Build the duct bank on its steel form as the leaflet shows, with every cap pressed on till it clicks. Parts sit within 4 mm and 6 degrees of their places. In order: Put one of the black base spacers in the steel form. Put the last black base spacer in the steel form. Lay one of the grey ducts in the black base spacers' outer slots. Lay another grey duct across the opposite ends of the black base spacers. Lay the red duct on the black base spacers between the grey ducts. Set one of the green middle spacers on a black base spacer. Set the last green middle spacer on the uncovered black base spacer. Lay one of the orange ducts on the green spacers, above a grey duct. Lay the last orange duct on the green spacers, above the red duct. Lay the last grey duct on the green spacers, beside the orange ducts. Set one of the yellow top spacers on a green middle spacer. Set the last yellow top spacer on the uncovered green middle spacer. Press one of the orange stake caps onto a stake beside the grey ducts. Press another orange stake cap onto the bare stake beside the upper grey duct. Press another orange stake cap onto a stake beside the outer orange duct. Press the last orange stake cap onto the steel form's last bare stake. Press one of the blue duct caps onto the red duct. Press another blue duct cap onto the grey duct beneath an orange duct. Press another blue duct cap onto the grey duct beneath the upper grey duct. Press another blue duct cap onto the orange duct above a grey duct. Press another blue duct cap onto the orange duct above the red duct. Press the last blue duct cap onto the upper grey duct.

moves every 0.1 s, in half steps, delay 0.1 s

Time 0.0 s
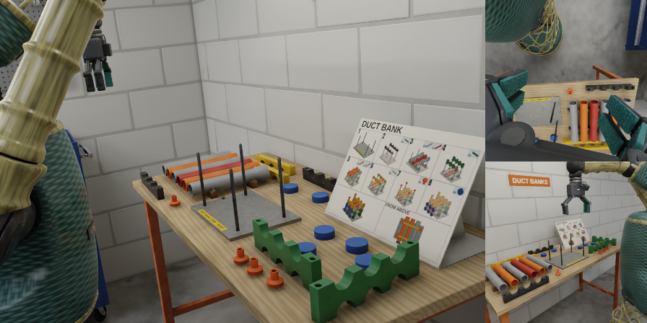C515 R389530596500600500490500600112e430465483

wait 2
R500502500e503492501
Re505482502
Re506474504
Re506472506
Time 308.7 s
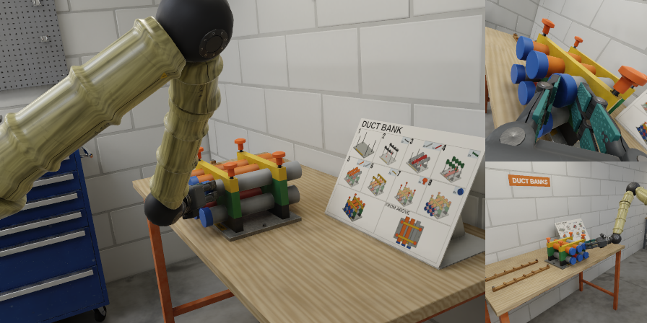C515 R463602545531520593595483472031e483496427

R489500493e499494490
R480500490e497496499
R482500496e499500503
R493498498500500500510e500498500
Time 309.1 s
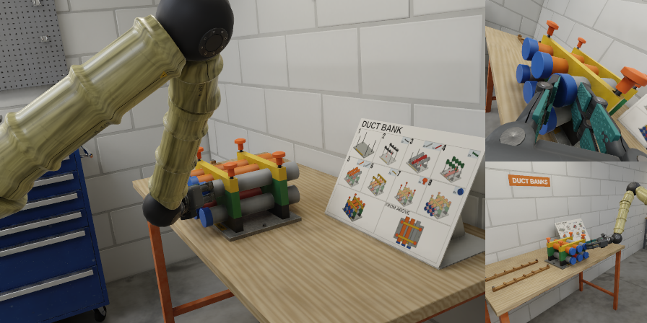C515 R461602543529521594595483474030e483495426

R501498497500500500507e501500496
R502498495e501500491
R497496486e502498487
R492494477e502496480
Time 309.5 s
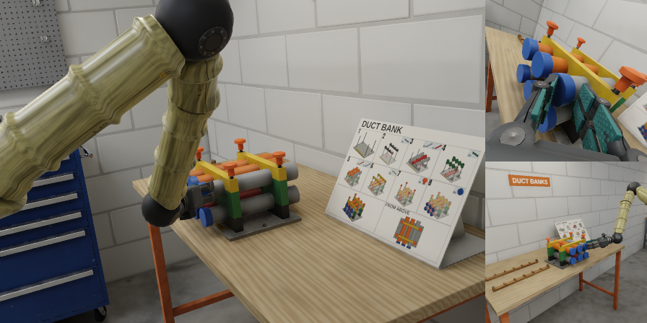C515 R461602541529521593595483474038e483495424

R486492467e502496470
R485492461500500500540e501496466
R489492468500500500540e499494473
R494496481500500500539e501496483
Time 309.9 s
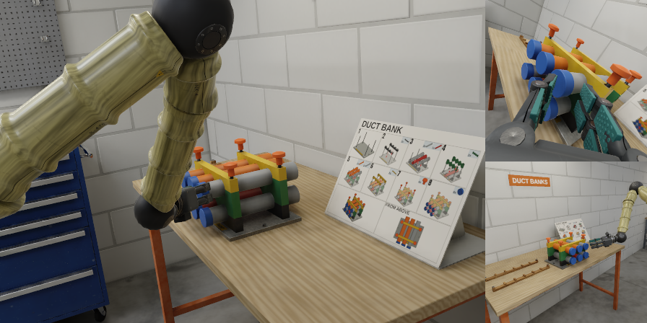C515 R459600534529521593595483474061e483494417

R497498491e501500491
Re501502496
hold
hold
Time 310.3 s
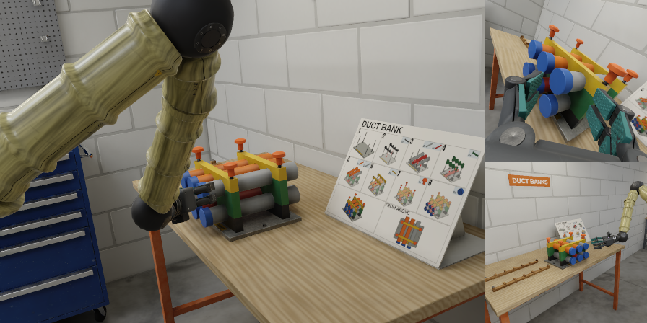C515 R458600533529521593595483474080e483494416

hold
hold
hold
hold
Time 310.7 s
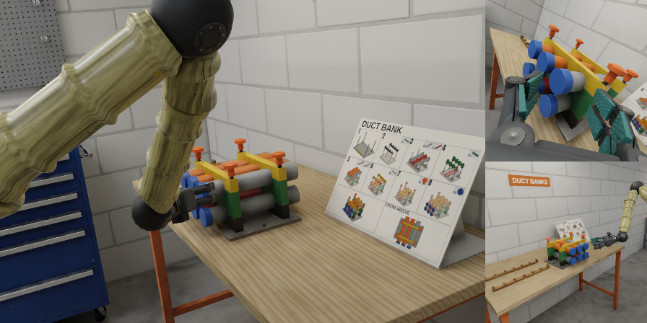C515 R458600533529521593595483474080e483494416

hold
hold
hold
hold
